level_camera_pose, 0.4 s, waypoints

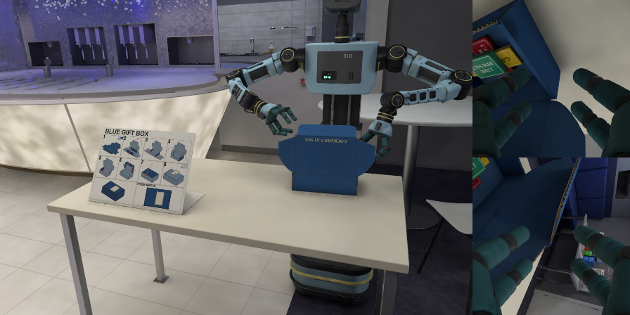R 193 356 1433, 68 38 -63, 21 -92 -33, 40, tips 19 -28 131, 19 29 131, -19 28 131, -19 -28 131. L 508 471 1391, -37 91 -20, 73 15 -66, 40, tips 19 28 131, 19 -28 131, -19 -28 131, -19 28 131. Base. Camera 612, -1 32 95, 100 4 0
R548589608568538437521408467040t500500500i500500500m500500500r500500500 L627618598463591480573515434040t500500500i500500500m500500500r500500500 B500500500

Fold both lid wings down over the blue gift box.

R542590608575545452553415504040i500499500 L630606583442581498529519406040
